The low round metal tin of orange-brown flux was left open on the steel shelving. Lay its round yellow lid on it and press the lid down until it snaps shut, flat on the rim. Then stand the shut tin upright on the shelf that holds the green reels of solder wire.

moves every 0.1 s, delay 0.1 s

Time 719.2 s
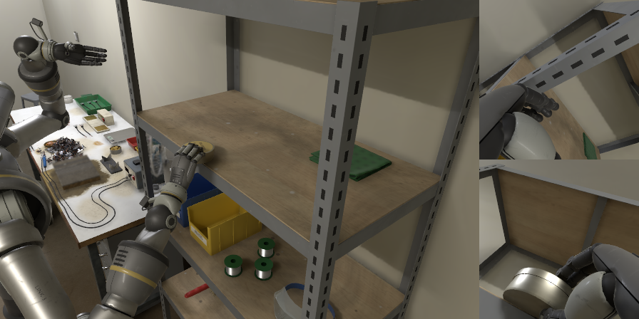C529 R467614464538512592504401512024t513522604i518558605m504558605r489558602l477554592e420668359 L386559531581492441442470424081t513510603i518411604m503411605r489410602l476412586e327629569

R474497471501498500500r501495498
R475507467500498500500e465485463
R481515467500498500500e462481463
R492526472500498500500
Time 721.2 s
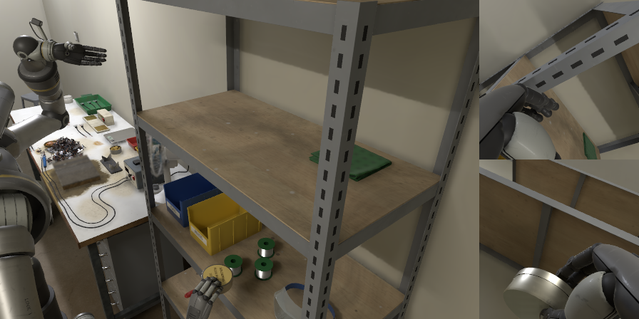C529 R480700429551512585506401510024t513522604i518558605m503558605r489558602l477554592e400679354 L386559531581492441442471424081t513510603i518411604m503411605r489410602l476412586e327629569

R522541506500504501500e523515535
R524532510e528509536
R521525510500501500500e527505535
R515519507e520503529
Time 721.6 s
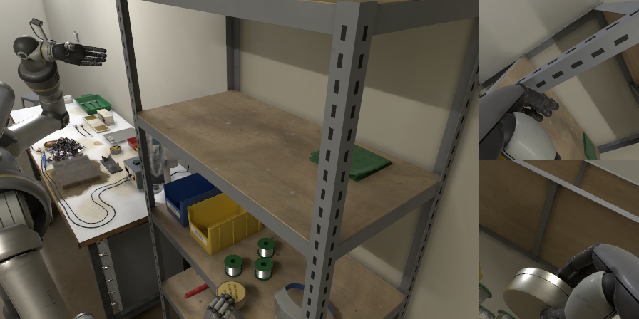C529 R489716431555512583507401509024t513522604i518558605m503558605r489558602l477554592e409685369 L386559531581492441442471424081t513510603i518411604m503411605r489410602l476412586e327629569

R507516504499501500500e512503522
R502510501
R500504500
hold
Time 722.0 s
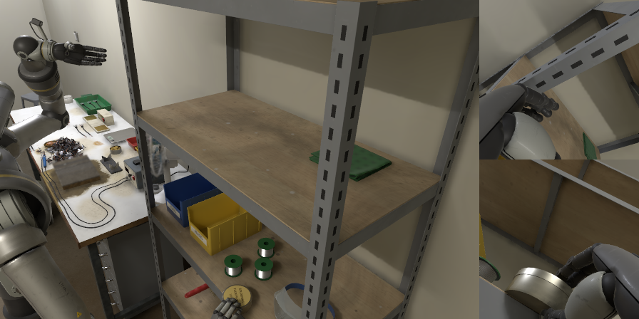C529 R492722433556511582506401510024t512522604i518558605m503558605r489558602l477554592e416687379 L385559531581492441442471424081t513510603i518411604m503411605r489410602l476412586e327629569

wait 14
Rt502528489
hold
hold
hold
hold
hold
hold
hold
Rt503529489
hold
hold
hold
hold
Rt503529488
hold
hold
hold
hold
hold
Rr500496499
hold
hold
hold
hold
Rm501490497
hold
hold
Rt502526490i500484495m500491497
Rt501512497i500493498m500496499r500498500
Rt500499500i499500500m499500500r500501500
Ri499501500m500501500l500501500
Rt500499500r500501500
Ri501500500m501501500r500501500l500502500
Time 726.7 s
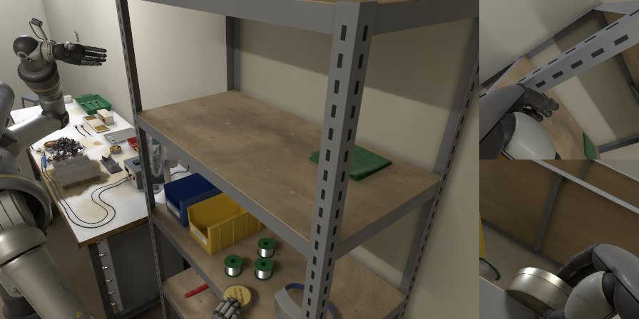C529 R492722433556512582506401510028t512520604i517560606m503560606r489560602l477554592e416687379 L385559531581492441442471424081t513510603i518411604m503411605r489410602l476412586e327629569

Rt500498500i500501500m500501500r500502500l500503500
Rt500494500i500505500m500505500r500506500l500507500
Ri500506499m500506499l500510500
Rl500509500
Ri500501500m500501500r501500500
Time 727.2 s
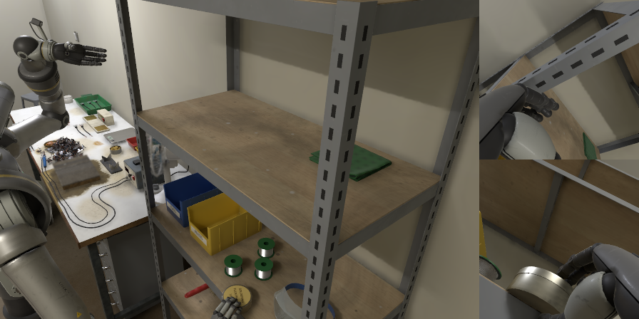C529 R492722433556512582507401510037t512516604i518565605m504565605r489565602l477561592e415687379 L386559531581492441442471424081t513510603i518411604m503411605r489410602l476412586e327629569

R495499496i500499500m500498500
R488499491
R485494490
R487488494i500499500
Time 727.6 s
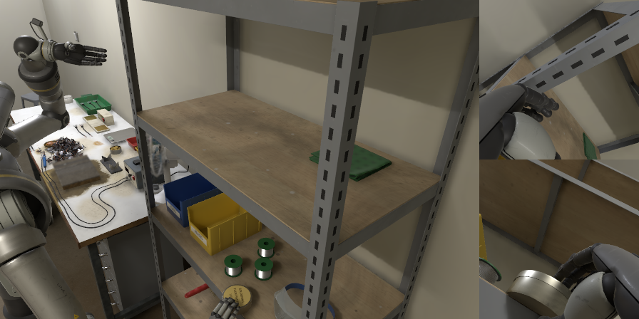C529 R490722431556512582507401510039t512514604i518565605m504565605r490565602l477566592e414686376 L386559531581492441442471424081t513510603i518411604m503411605r489410602l476412586e327629569

R493485501
R500484507501500499500
R507488511502501499500
R514494513503501499500
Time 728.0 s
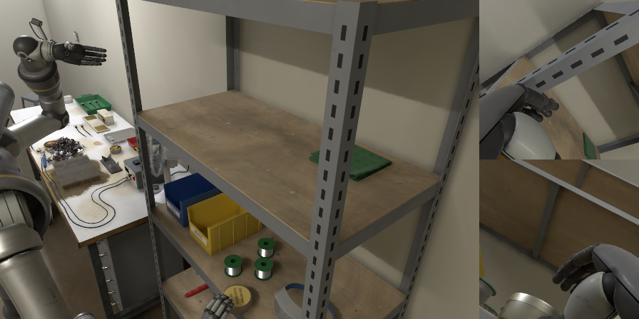C529 R486716431556512582506401510039t512514604i518565605m504565605r490565602l477566592e411683368 L385559531581492441442471424081t513510603i518411604m503411605r489410602l476412586e327629569

R518499514503501498500
R518500514502502498500
R515500512502502498500
R512500509
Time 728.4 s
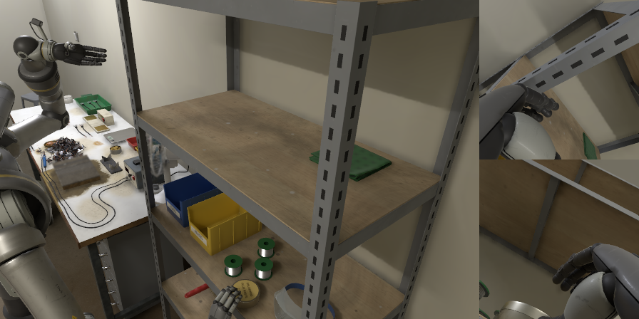C529 R493715437558507581504400506039t512514604i518565605m504565605r490565602l477566592e415686376 L386559531581492441442470424081t513510603i518411604m503411605r489410602l476412586e327629569

R508500505501500499500
R503500502
hold
hold
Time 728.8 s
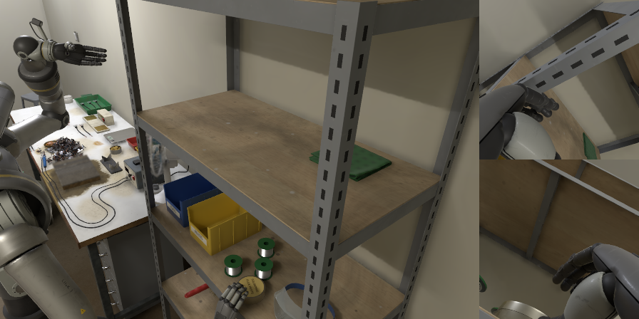C529 R497714439558505581502400504039t512514604i518565605m504565605r490565602l477566592e418686382 L386559531581492441442471424081t513510603i518411604m503411605r489410602l476412586e327629569

R494497492496501503500
R488494485492501506500t500498500i500502500m500502500r500502500l500503500
R483489479490500508500t500494500i500506500m500506500r500506500l500506500
R481487478489500508500t500491500i500509500m500509500r500509500l501507500
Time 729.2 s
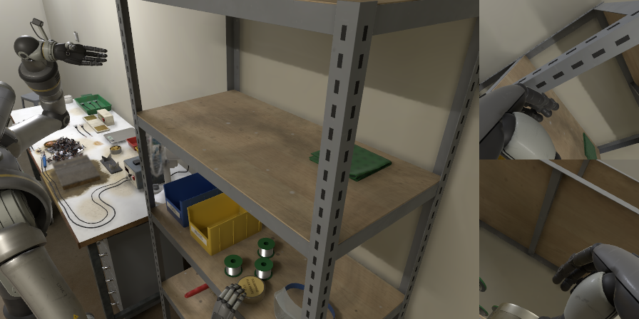C529 R494713436559512580507401510039t512514604i518565605m504565605r490565602l477567592e414684372 L386560531581492441442470424081t513510603i518411604m503411605r489410602l476412586e327629569

R481485478488500509500t500489500i500511500m500511500r500511500l501507499
R482484479488499509500t500489500i500511500m500511500r500511500l500508498
R483484480488499508500l500507497
R484486482489500508500e496458471
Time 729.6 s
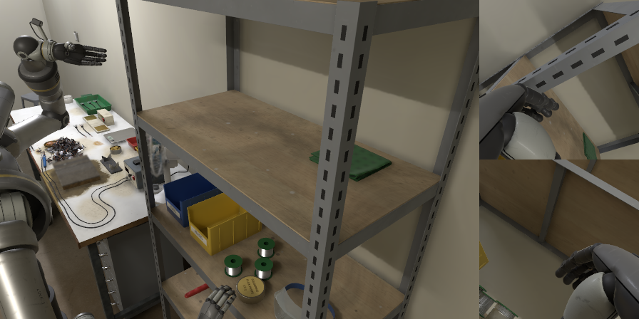C529 R486708426556534576520406527062t512502604i518577605m504577605r490577602l477576591e409668351 L386559531581492441442471424081t513510603i518411604m503411605r489410602l476412586e327629569

R487489487491500507500e493467478
R490491490494499505500l499503499e493478485
R495495494497499502500
hold
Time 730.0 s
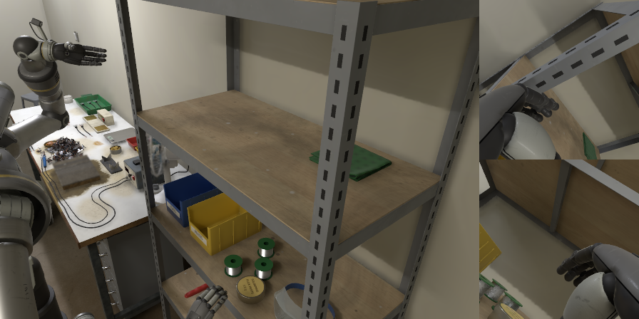C529 R480703420551549570529413540070t512498604i518581605m504581605r490581602l478579590e407653340 L385559531581492441442471424081t513510603i518411604m503411605r489410602l476412586e327629569

R500500500
hold
hold
hold
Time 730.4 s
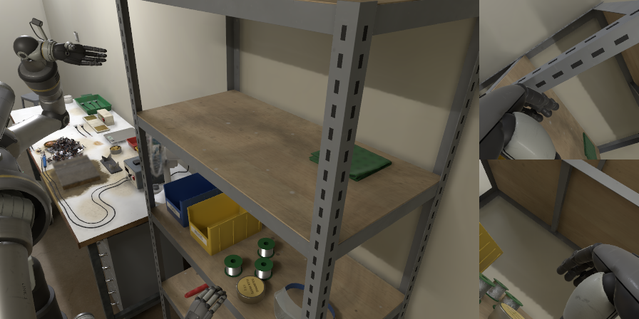C529 R480703419551550570529413541070t512498604i518581605m504581605r490581602l477581589e407652340 L386559531581492441442470424081t513510603i518411604m503411605r489410602l476412586e327629569

hold
hold
hold
hold
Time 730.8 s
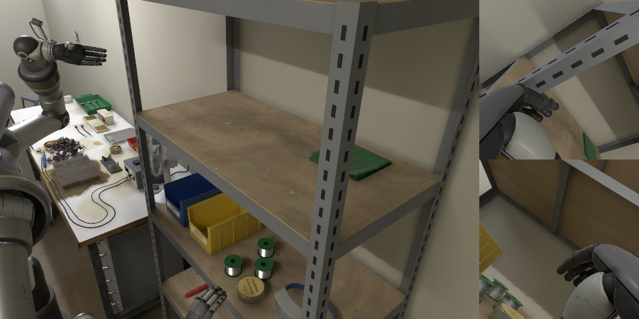C529 R480703419551550570529413540070t512498604i518581605m504581605r490581602l477581589e407652340 L386559531581492441442471424081t513510603i518411604m503411605r489410602l476412586e327629569

done
